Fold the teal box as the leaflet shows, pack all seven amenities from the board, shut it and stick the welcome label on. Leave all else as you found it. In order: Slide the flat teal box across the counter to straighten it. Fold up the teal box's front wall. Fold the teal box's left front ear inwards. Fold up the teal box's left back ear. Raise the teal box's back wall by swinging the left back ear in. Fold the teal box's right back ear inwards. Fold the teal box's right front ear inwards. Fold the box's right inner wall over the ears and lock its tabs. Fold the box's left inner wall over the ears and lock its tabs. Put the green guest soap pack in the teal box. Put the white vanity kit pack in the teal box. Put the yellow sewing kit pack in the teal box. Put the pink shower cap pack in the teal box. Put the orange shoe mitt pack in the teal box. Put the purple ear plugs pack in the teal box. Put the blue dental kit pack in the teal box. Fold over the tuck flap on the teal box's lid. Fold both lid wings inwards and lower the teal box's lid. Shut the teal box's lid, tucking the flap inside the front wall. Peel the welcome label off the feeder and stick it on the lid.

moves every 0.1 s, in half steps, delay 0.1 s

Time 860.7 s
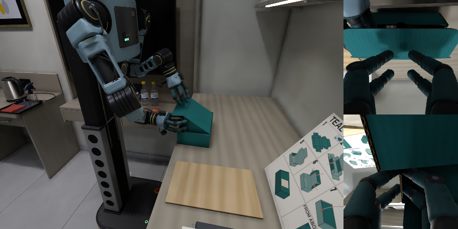C528 R514609433594500466533486593000t518494631i519506631m481508631r481495631e460561392 L514590459543590489526500597022t519519631i519481631m481481631r481520631e440567517

hold
hold
hold
hold
R498500499499498502500t500512494i500482490m500480489r500516491
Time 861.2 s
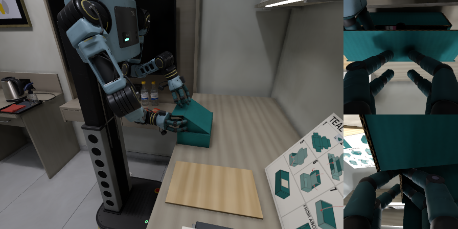C528 R514609433594500466533486593000t518494631i519506631m481508631r481495631e460561392 L515593459543590488526500597022t519519631i519481631m481481631r481520631e441567517

R496500500495498502500t500499500i500499500m500501500r500501500e492502494
R494500499492496503500t500498500i500502500m500502500r500498500e489502492
R493500501492496503500t500496500i500504500m500504500r500496500
R483500502492494503500t500491499i500510499m500510499r500489499e483504489
